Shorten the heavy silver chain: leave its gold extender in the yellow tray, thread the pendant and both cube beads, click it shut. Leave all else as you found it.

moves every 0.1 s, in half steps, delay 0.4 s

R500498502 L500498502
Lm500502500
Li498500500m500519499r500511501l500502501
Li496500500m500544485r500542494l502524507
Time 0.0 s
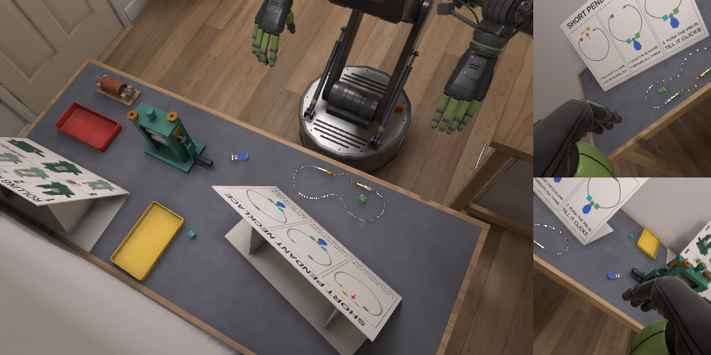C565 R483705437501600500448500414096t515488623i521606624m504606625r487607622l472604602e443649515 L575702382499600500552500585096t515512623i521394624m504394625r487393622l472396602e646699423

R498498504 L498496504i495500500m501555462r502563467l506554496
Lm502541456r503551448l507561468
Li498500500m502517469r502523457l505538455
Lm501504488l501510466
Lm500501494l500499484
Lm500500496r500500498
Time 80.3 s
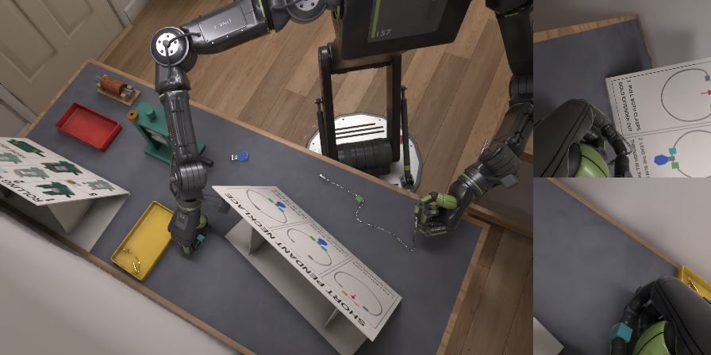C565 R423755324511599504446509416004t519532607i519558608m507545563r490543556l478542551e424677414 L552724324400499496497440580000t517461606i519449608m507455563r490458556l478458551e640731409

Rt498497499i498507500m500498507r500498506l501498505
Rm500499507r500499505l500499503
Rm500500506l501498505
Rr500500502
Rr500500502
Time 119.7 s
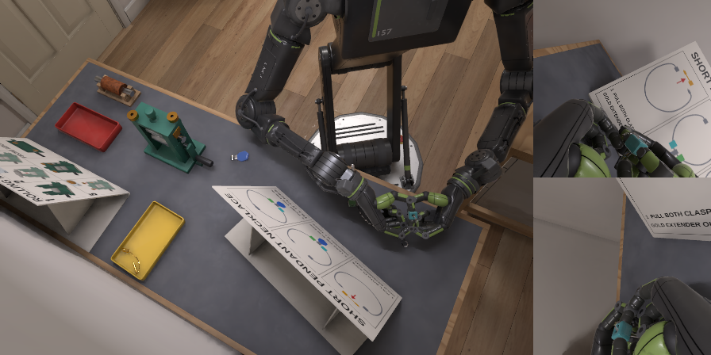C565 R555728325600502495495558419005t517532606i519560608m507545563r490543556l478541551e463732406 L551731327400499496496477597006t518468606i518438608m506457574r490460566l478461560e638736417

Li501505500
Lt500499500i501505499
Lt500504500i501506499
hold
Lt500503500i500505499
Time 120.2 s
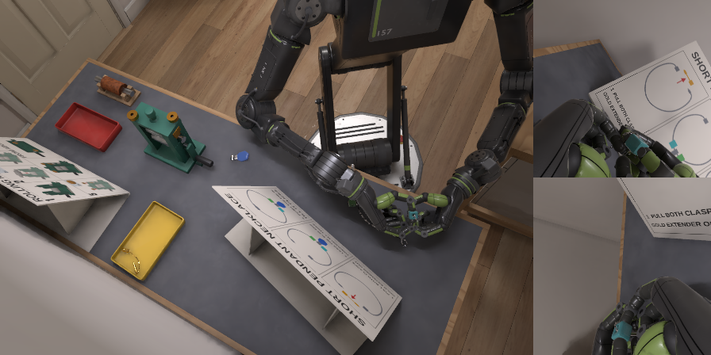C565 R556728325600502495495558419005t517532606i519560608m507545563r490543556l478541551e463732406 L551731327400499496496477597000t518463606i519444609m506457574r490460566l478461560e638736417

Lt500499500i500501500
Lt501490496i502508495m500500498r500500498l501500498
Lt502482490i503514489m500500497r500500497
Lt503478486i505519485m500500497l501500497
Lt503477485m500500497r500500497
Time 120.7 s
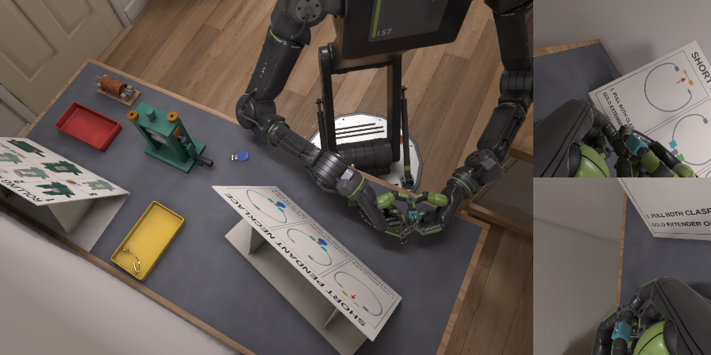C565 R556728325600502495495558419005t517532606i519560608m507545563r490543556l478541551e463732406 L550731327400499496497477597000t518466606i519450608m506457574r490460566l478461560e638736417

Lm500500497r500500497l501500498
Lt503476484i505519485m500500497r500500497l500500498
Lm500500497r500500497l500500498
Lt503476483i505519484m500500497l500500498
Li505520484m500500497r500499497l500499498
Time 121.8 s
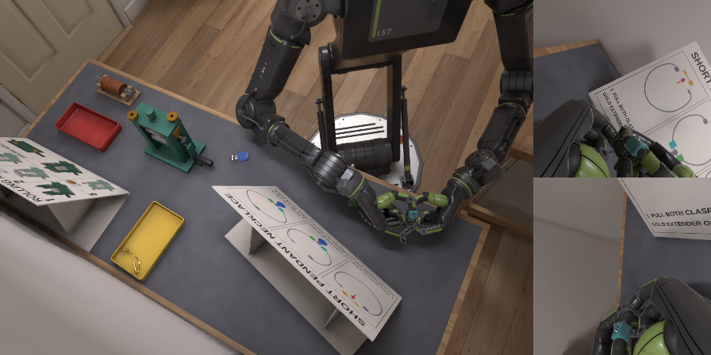C565 R556728325600502496495558419006t518532607i519560608m507545563r490543556l478541551e463732406 L551731327400499496497477597000t518465608i519451608m506456565r490460558l478459553e638735417

hold
Lr499498499
hold
hold
hold
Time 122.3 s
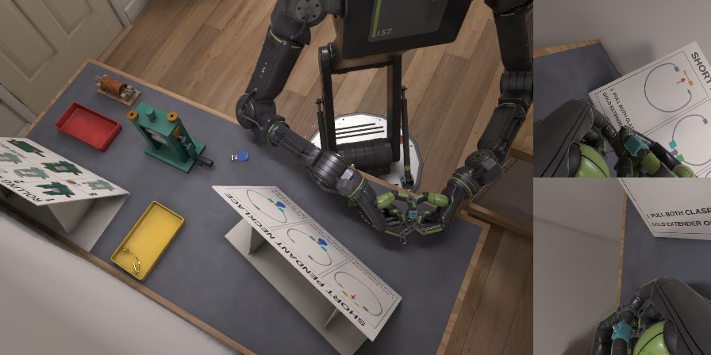C565 R556728325600502496495558419006t518532607i519560608m507545563r490543556l478541551e463732406 L551731327400499496497477597000t518465608i519451608m506455563r490459557l478458551e638735417

hold
hold
hold
hold
hold
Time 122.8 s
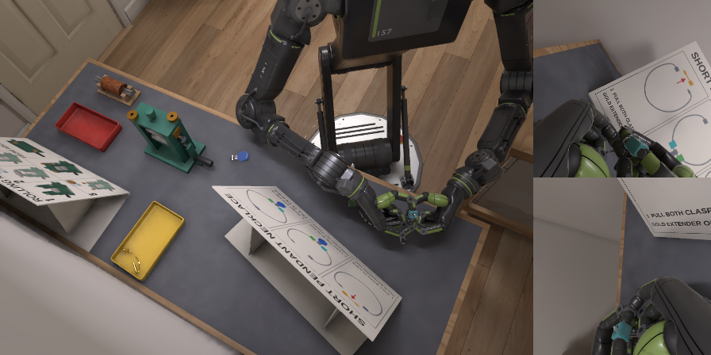C565 R556728325600502496495558419006t518532607i519560608m507545563r490543556l478541551e463732406 L551731327400499496497477597000t518465608i519451608m506455563r490457556l478458551e638735417

hold
hold
hold
hold
hold
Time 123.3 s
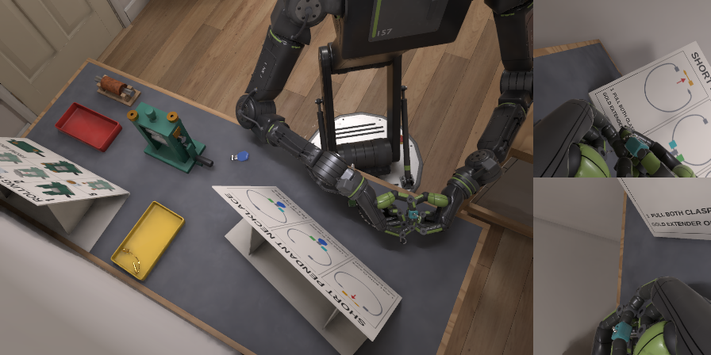C565 R556728325600502496495558419006t518532607i519560608m507545563r490543556l478541551e463732406 L551731327400499496497477597000t518465608i519451608m506455563r490457556l478458551e638735417

hold
hold
hold
hold
hold
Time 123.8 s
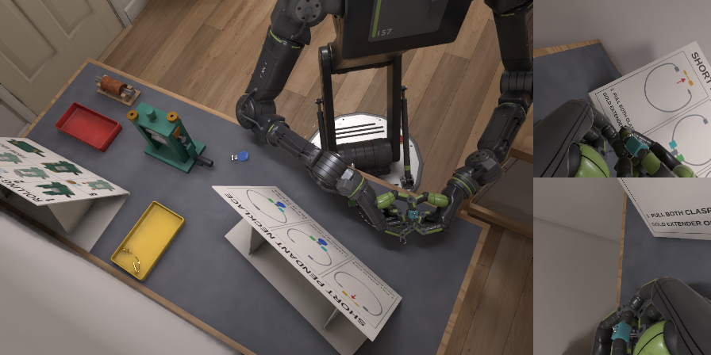C565 R556728325600502496495558419006t518532607i519560608m507545563r490543556l478541551e463732406 L551731327400499496497477597000t518465608i519451608m506455563r490457556l478458551e638735417

hold
hold
hold
hold
hold
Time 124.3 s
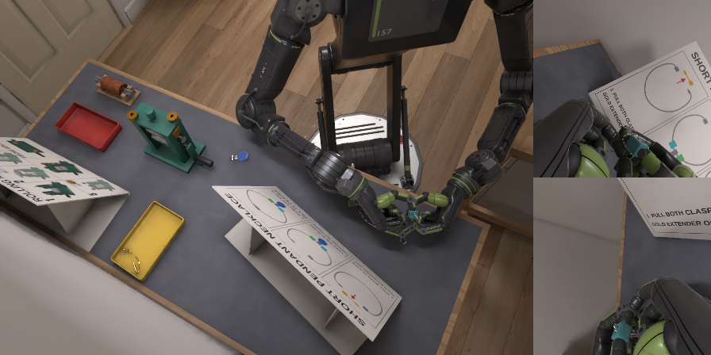C565 R556728325600502496495558419006t518532607i519560608m507545563r490543556l478541551e463732406 L551731327400499496497477597000t518465608i519451608m506455563r490457556l478458551e638735417

hold
hold
hold
hold
hold
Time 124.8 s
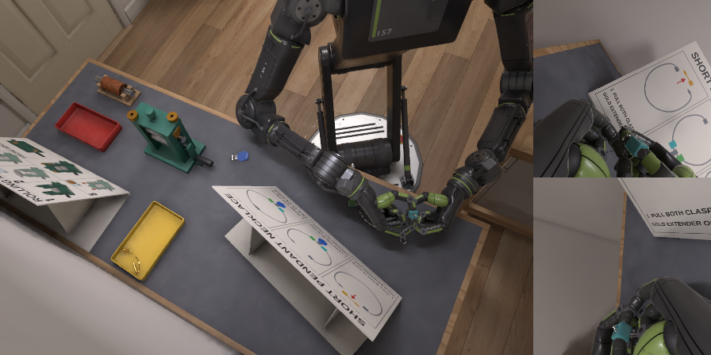C565 R556728325600502496495558419006t518532607i519560608m507545563r490543556l478541551e463732406 L551731327400499496497477597000t518465608i519451608m506455563r490457556l478458551e638735417

hold
hold
hold
hold
hold
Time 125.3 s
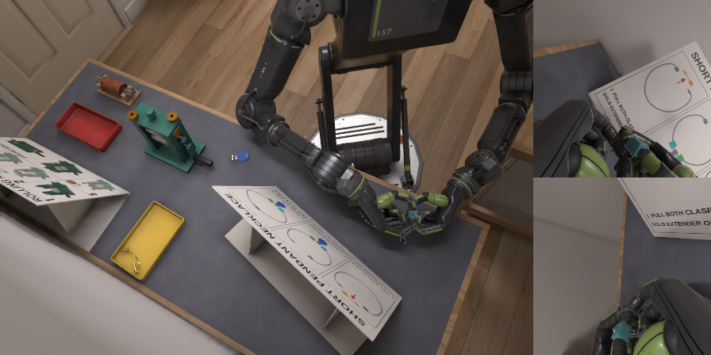C565 R556728325600502496495558419006t518532607i519560608m507545563r490543556l478541551e463732406 L551731327400499496497477597000t518465608i519451608m506455563r490457556l478458551e638735417

R502492498
R502484494
R500478490
R498480490
R492482492 Li504517485
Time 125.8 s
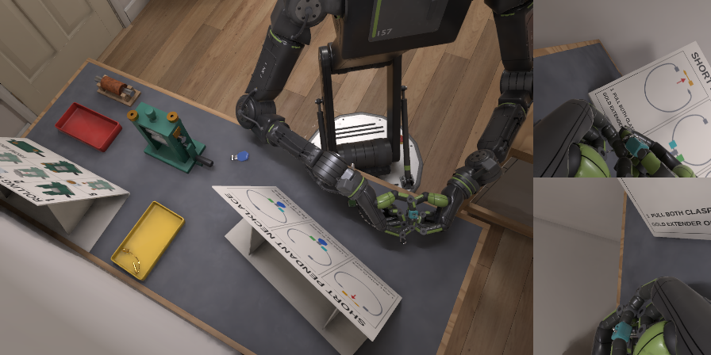C565 R556728325600502496495558419006t518532607i519560608m507545563r490543556l478541551e463732406 L551731327400499496497477597000t518465608i519451608m506455563r490457556l478458551e638735417

R488482495 Lt504479486i504518485
R484484497
R484486497
hold
hold
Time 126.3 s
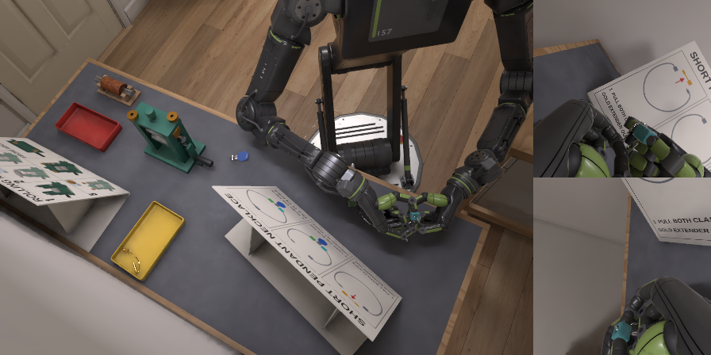C565 R555723322600502496495559419006t518532607i519560608m507545563r490543556l478541551e462730403 L550731327400499497497477597000t517460606i520453606m506455562r490457556l478458551e638736417

R500498502
Lt502491495i501505496
Lt502494496i501502497m500499498r500499498l500499498
Ri500493497r500500501l500500501 Lt502497497i501500498m500499497
Rt500501500i500499498m500499504r500500503l501499503 Lt501496497r500499498
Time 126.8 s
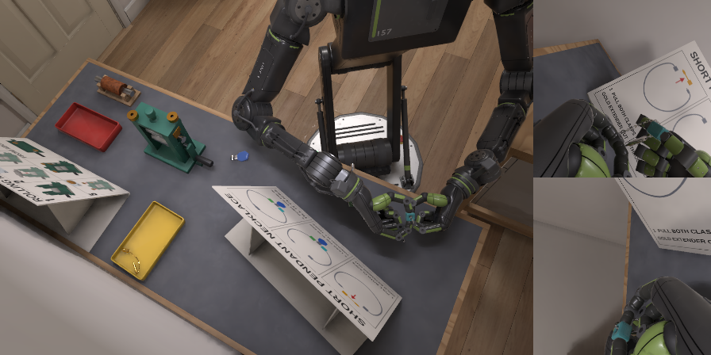C565 R552721322600502496495559419006t518532607i519560608m507545563r490543556l478541551e461729402 L550731327400499497497477597000t517460606i520452607m506455563r490457556l478458551e638736417

Rt500495501i499506499m500499509r500496506l501498507 Lt500501499i499498501r500499499
Rt499493500i499509500m500501508r500497508l500499505 Lm500501503r500501502l501501502
Rt499492500i498509500m499500506l500499503 Lm500501505r500502504l501502504
Rt499496499i499505500m499500504r500500504l500500502 Lt501497498i500502499m500501506r500502505l501502504
Ri500501500m500499502 Lt502488494i503513492m500501504l501501503
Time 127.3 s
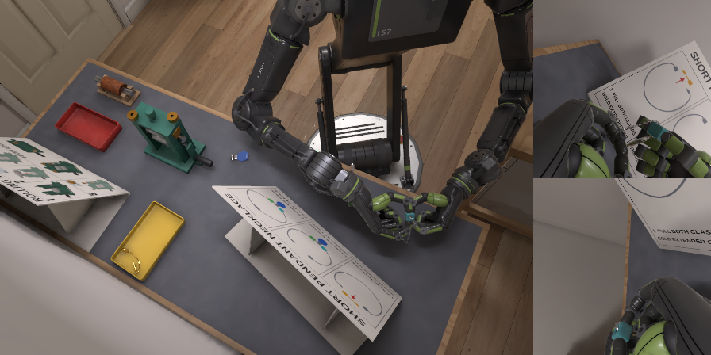C565 R552721322600502496495559419006t518532607i518561608m507544565r490543558l479541553e461729403 L550731327400499497497477597000t517461605i521450606m507454560r490456554l478457549e638736417

Rl500500502 Lt503481488i504519486r500500501l501500501
Rt500501500 Lt504481488i505518486m500500499r500499499l500499499
Lt503484490i503512490m500500497r500499497l500499498
Lt502488493i502508494
Lt502493496i502504497m500500497r500499498l500499498
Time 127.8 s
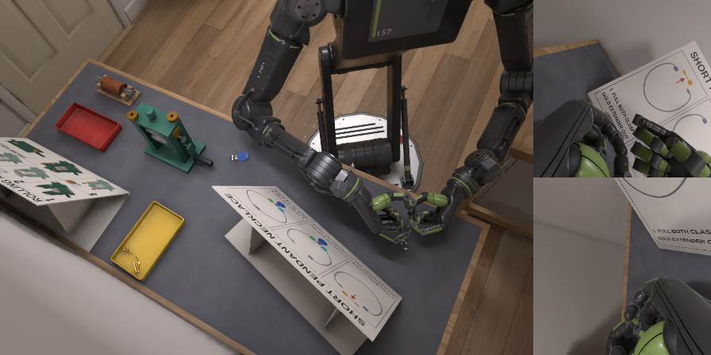C565 R552721322600502496495559419018t517524606i517570608m506544574r490540566l478539558e461729403 L550731327400499497497477597000t517461605i520451606m507456566r490458559l478459553e638736417

Lt501498499i501500500m500499497r500499498l500499498
Lt500501500i499498501m500499499
Li498497501m500499502r500501501l501501501
R492498502i500499500 L502496502502502500500i499499500m500500504r500501503l501502503
R470498503t500503499i500497499m500500499r500500499 L502490498510502500500t500498499i500501499m500501505r500501504l501502504
